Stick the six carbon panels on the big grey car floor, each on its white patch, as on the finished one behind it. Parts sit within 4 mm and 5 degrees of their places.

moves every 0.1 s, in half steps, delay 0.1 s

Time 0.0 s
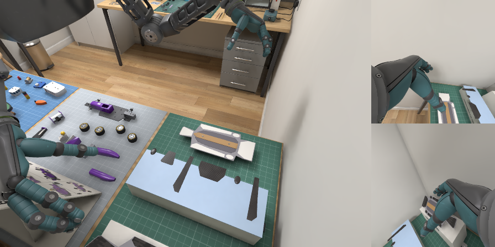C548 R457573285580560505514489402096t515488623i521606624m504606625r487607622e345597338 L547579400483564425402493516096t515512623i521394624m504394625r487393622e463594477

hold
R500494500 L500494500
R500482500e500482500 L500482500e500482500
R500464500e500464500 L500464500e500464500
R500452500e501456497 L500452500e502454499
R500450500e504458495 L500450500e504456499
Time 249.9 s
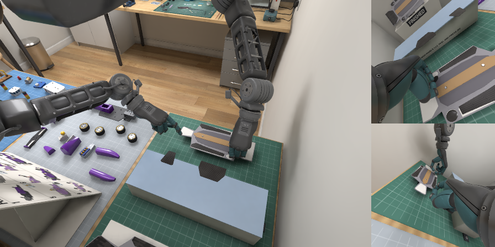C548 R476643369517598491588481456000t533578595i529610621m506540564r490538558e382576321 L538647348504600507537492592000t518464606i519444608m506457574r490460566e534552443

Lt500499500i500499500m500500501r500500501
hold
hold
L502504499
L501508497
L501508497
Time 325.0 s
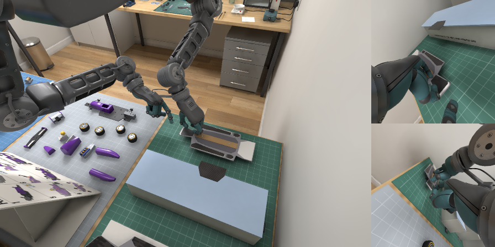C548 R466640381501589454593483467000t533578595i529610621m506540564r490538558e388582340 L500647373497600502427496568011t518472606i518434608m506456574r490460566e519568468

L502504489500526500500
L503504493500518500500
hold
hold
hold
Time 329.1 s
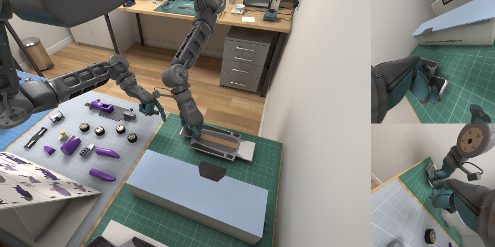C548 R460640384501589454593482467000t533578595i529610621m506540564r490538558e385580341 L499649371500600500443500582017t517475606i517429608m506456574r490460566e521566470

hold
L493504507
L490504510i502510496
L488502511
L488500511i502511496
L490498510
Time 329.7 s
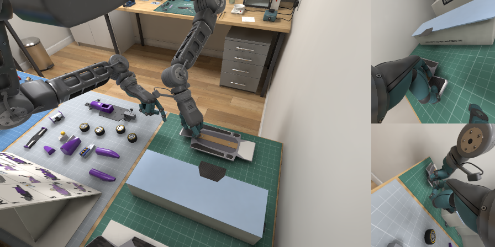C548 R460640384501589454593482467000t533578595i529610621m506540564r490538558e385580341 L499649372500600500442501582017t517475606i517428609m506456574r490460566e521566470

Li501506497
L501496497i499495502
L501496497i499493503
hold
Li499497501
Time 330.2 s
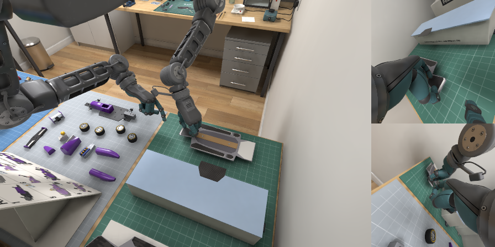C548 R460640384501589454593483467000t533578595i529610621m506540564r490538558e385580341 L498648373500600500443500582015t517475606i518433607m506456574r490460566e521566470

hold
hold
L505500497
L510500490
L512500489e509496489
L509502492
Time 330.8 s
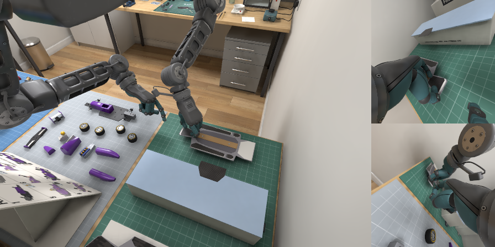C548 R460640384501589454593483467000t533578595i529610621m506540564r490538558e385580341 L499648372500600500443500582016t517475606i517432608m506456574r490460566e521566470

L504504495
L500506500
L498506504
L497504507
L494502509
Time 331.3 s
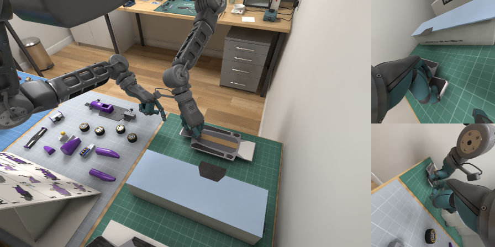C548 R460640384501589454593483467000t533578595i529610621m506540564r490538558e385580341 L500649371500600500443500582016t517475606i517431608m506456574r490460566e522566469

L492502510
L492504510
L492506510i501504499
hold
L494506509501500502500i501506499
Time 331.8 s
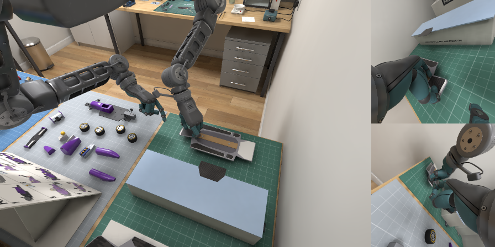C548 R460640384501589454593482467000t533578595i529610621m506540564r490538558e385580341 L499649372500600499443501582018t517475606i516427608m506456574r490460566e521566470

Li501507498
Li501508498
Li501509498
L492506510
L491506511i501510497
L489506512i501511497
L487506513
Li502512496
Li502513496
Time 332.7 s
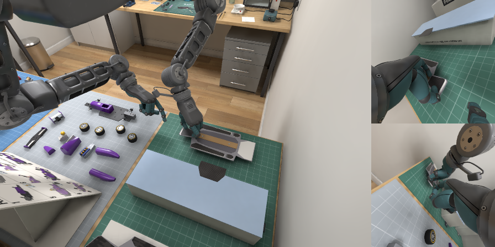C548 R460640384501589454593482467000t533578595i529610621m506540564r490538558e385580341 L499649372500600499442501582018t517475606i516427609m506456574r490460566e521566470

Li502514495
Li503515494
Li503516494
L487504513
Li503517493
L487504513i503518492
hold
Li501511495
Li498492504
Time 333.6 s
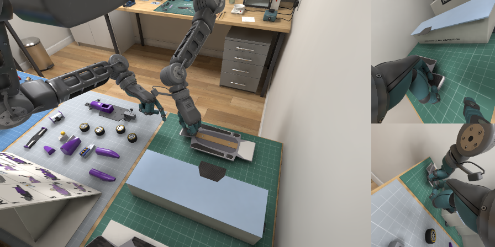C548 R459640384501589454593483467000t533578595i529610621m506540564r490538558e385580341 L497649374499600500442500582010t517475606i519444602m506456574r490460566e521566471

Li498488505
Li498490504
L502498499t500502500i499493502
L505494497497500499500
L507494493
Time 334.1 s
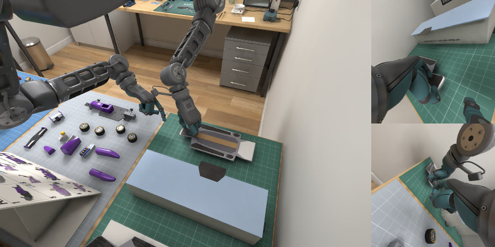C548 R460640384501589454593483467000t533578595i529610621m506540564r490538558e385580341 L497649374499600500443500582017t517475606i517431608m506456574r490460566e521566471

L508496490499500498500i500499500
L508500490
L507502493
L504502495
hold
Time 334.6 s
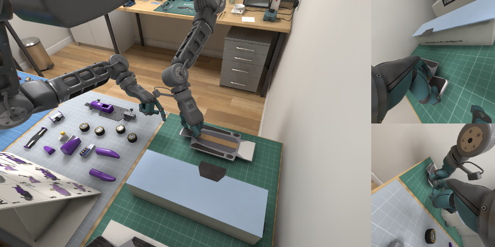C548 R460640384501589454593483467000t533578595i529610621m506540564r490538558e385580341 L500649371500600499443501582019t517476606i517429608m506456574r490460566e521566470

L500502500
L500502500
hold
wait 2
L502500499
L502500496
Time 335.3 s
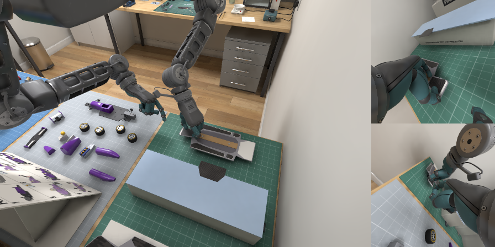C548 R460640384501589454593483467000t533578595i529610621m506540564r490538558e385580341 L500649371500600499443501582019t517476606i517429608m506456574r490460566e521566470

L502502496
L502504499
L498504504
L496502508
L494502509503500501500
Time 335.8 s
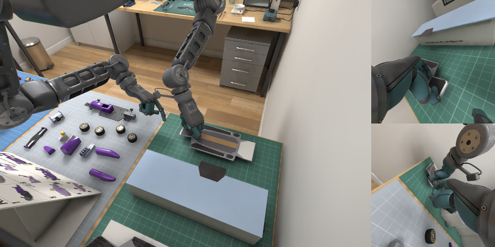C548 R460640384501589454593483467000t533578595i529610621m506540564r490538558e385580341 L500649371500600498443501582018t517476606i517429608m506456574r490460566e521566469

L494502509505500504500e507494495
L493500507507500507500
L492500510510500508500
R498500501 L492500510512500507500i500504499
L492502510509500506500
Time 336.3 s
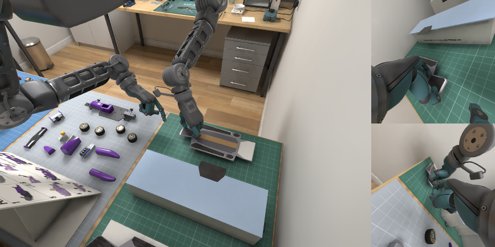C548 R460640384501589454593482467000t533578595i529610621m506540564r490538558e385580341 L498649372496600504443494582021t517476606i516425609m506456574r490460566e523565469

L492502510506500505500i501508498
Li501509498
Li502511498
Li502512497
Li502513497
Li502514496
Li502515495
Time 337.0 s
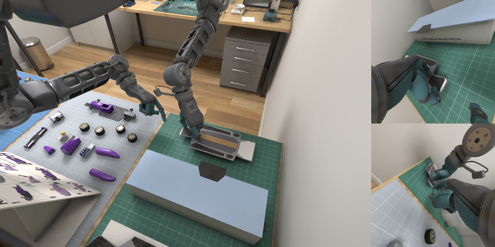C548 R460640384501589454593482467000t533578595i529610621m506540564r490538558e385580341 L498648372494600507443491581021t517477606i516424609m506456574r490460566e523565468

L492506510i502515495
L492506510504500502500i502516494
L491504511509500506500
L491502511513500508500i503516494
L492502513516502509500i503517493
L492502513514502510500
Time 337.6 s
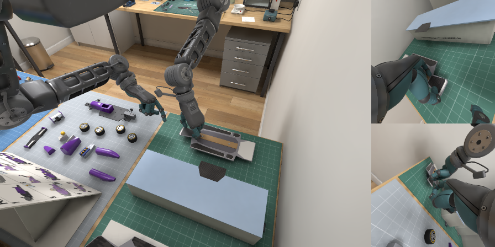C548 R460640384501589454593482467000t533578595i529610621m506540564r490538558e385580341 L499648372491599511443486581020t517477606i516426609m506456574r490460566e524564466

L490502514510500508500i503518493
Li503518492
Li502511495
Li499492504
Li498488505
